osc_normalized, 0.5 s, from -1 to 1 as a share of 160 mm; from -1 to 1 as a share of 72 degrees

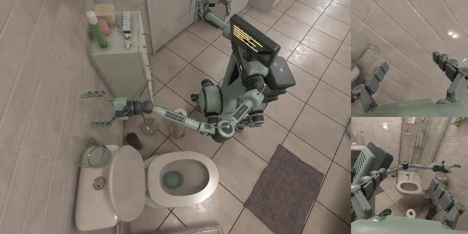R 319 -83 1039, 8 99 -7, 100 -8 -4, 116. L 895 357 938, 100 5 6, -2 -59 81, 116. Camera 575 661 1518, -6 -41 -91, -100 7 3

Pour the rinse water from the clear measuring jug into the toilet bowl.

[0.000, -0.001, 0.000, 0.000, 0.000, 0.000, -1.00, 0.003, -0.110, -0.356, 0.276, 0.210, 0.162, -1.00]
